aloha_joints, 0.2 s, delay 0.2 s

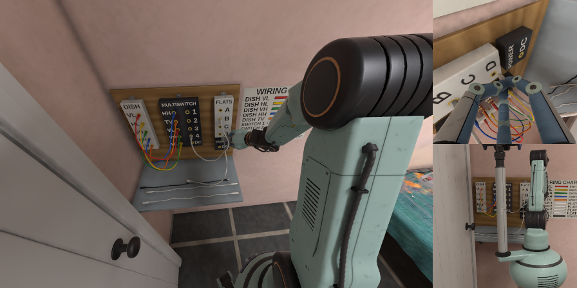R joints 27 13 128 111 42 92, 517 -95 1064, 80 28 -54, -56 68 -48, 0, tips 0 -3 143, 8 3 146, -10 2 145. Torso joints 288. Base. Head -25 43. Camera 47 175 1544, 66 -31 -69, -42 -91 0
[0.464, 0.235, 2.242, 1.931, 0.738, 1.614, 0.00, 0.000, -0.003, 0.143, 0.008, 0.003, 0.146, -0.010, 0.002, 0.145, 0.288, 0.000, 0.000, 0.000, -0.434, 0.759]

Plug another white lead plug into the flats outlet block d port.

[0.455, 0.273, 2.208, 1.919, 0.797, 1.596, 0.18, 0.000, 0.013, 0.132, -0.020, -0.011, 0.124, 0.016, -0.010, 0.125, 0.288, 0.000, 0.000, 0.000, -0.434, 0.759]
